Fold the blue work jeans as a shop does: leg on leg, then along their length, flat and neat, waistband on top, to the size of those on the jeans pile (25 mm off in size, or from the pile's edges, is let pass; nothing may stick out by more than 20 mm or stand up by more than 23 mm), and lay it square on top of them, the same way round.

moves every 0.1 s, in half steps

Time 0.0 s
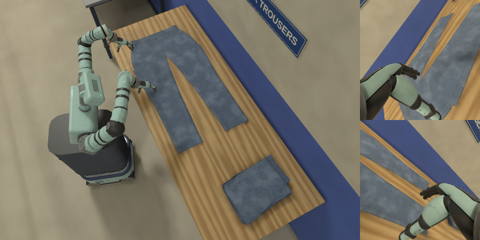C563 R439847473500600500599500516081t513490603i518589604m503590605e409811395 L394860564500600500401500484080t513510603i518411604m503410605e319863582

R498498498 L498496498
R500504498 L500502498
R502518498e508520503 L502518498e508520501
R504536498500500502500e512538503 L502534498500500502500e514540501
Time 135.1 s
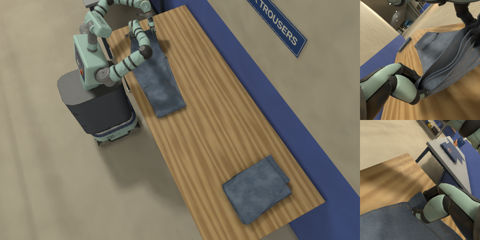C563 R398897623507599487455514588002t514534603i518548605m503549604e432841542 L433897641506599487455514588004t514467602i518450604m504450605e350855683

R511454475506500503500 L510454477508500503500i499508498
R511458475506500505500 L511454475506500503500m500504498
R509458475506500505500t501512496 L511456475506500503500
R508460477506500503500 L511460475508500503500t500489496i500509497m500505498
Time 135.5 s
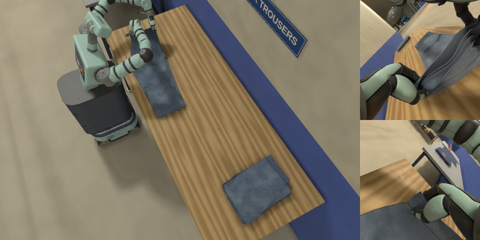C563 R400887618504600492454509589002t514534603i519548605m503549604e434838534 L435888636504600492454509589004t514467602i517450605m504450605e354849679

R508462477506500503500 L509462475508500503500
R510466477506500505500m501496499 L508464477506500503500e523472474
R510468477506500505500i498490496 L508466477506500503500t500489496e521476474
R508472479506500503500 L508470479
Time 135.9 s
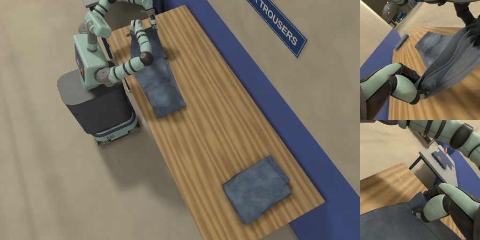C563 R402880613501600497454503589002t514534603i518549605m504549605e435837526 L437881632501600497454503589004t514468603i518450605m504451605e358843674

R506476480m500495498 L508474481504500500500
R506478484504500502500t501512495 L506476482504500500500
R505482486 L504480484504500502500
R501490490 L503486490
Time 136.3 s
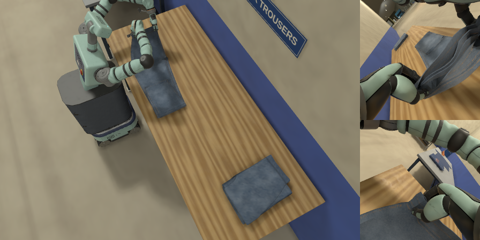C563 R404877610500600500454500589002t513534603i517549605m503548605e436837521 L439877628500600500454500589004t514468603i518450605m504451605e361840670

R498494496
hold
hold
hold
hold
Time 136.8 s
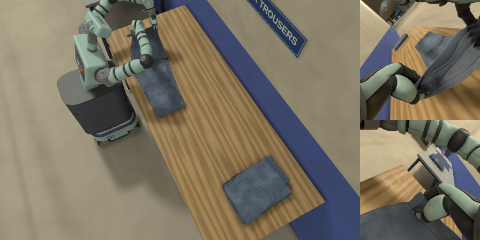C563 R404877610500600499454501589002t513534603i517549605m503548605e436837521 L439877628500600500454500589004t514468603i518450605m504451605e361840670

hold
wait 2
B500498500
R498496500 B500492500
R498496498 B500483500
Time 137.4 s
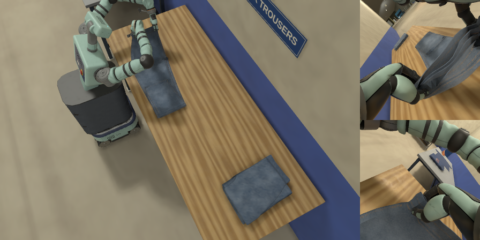C563 R404877610500600499454501589002t513534603i517549605m503548605e437837519 L440877628500600499454501589004t514468603i518450605m504451605e362840669

R501496492502500500500 B500473500
L501496490 B500464500
B500456500
B500450500
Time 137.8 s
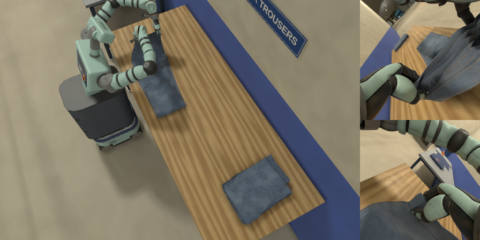C563 R412876596500600500454500589002t513534603i517549605m503548605e444837505 L447877613500600500454500589004t514468603i518450605m504451605e369840655

R498498498 B500444501
B500439501
B500436500
B500434500
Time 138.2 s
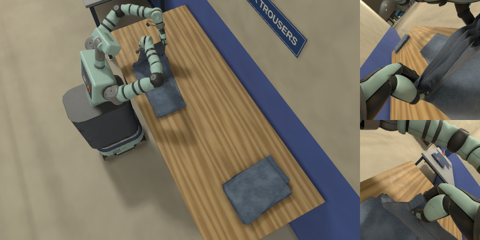C563 R423877572500600500454500589002t513534603i517549605m503548605e456837482 L459877590500600500454500589004t514468603i518450605m504451605e380840631

B500432500
B500432500
B500435500
B500438500
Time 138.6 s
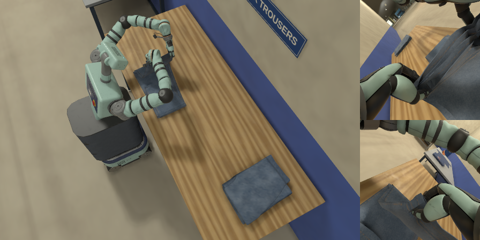C563 R437877545500600500454500589002t513534603i517549605m503548605e469837456 L472877563500600500454500589004t514468603i518450605m504451605e394840605

B500442500
B500448500
B500454500
B500461500
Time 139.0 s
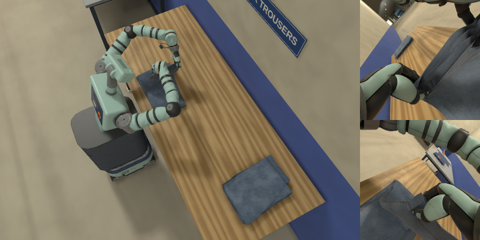C563 R448877524500600500454500589002t513534603i517549605m503548605e480837435 L483877542500600500454500589004t514468603i518450605m504451605e405840584

B500469500
B500479500
B500488500
hold
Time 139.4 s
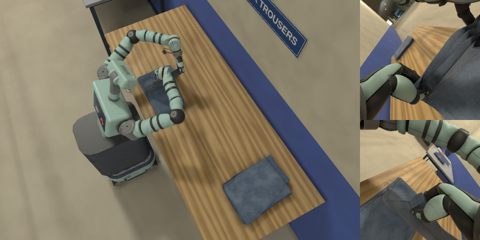C563 R453877515500600500454500589002t513534603i517549605m503548605e485837426 L488877533500600500454500589004t514468603i518450605m504451605e409840575

hold
hold
hold
hold
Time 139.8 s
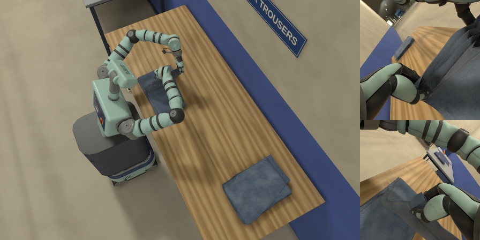C563 R452877515500600500454500589002t513534603i517549605m503548605e485837425 L488877533500600500454500589004t514468603i518450605m504451605e409840575

hold
hold
hold
hold
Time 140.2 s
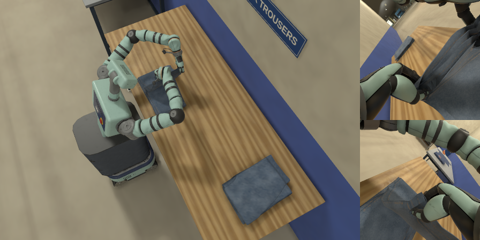C563 R453877515500600500454500589002t513534603i517549605m503548605e485837426 L488877533500600500454500589004t514468603i518450605m504451605e409840575

hold
R501502490504500500500 L501502490504500500500
R506508482506500503500 L504506484506500503500
R508510479508500505500 L508510479508500505500
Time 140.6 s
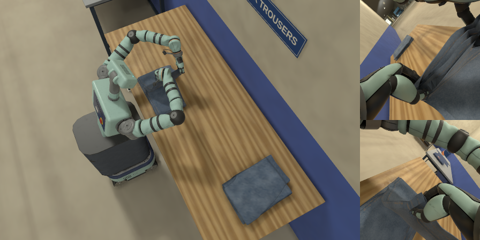C563 R453878514499600502454498589002t513534603i517549605m503548605e486838423 L488878532499600502454498589004t514468603i518450605m504451605e411840573

R508514479508500505500 L508512479508500505500
R510516477510500505500 L508514477510500503500
R511516475510500505500 L509516475512500503500
R509518473512500505500 L511516475512500505500
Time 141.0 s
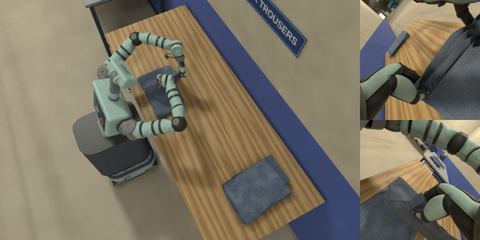C563 R456882509495599509454490588002t513534603i517549605m503549605e488844415 L491882527495599509454490588004t514468603i518450605m504451605e415839568

R509522473512500505500 L511518475512500505500
R511524473511500507500 L511522473512500505500
R511524475511500507500 L511524473512500505500
R511526475511500507500 L509524475514500505500t500488496
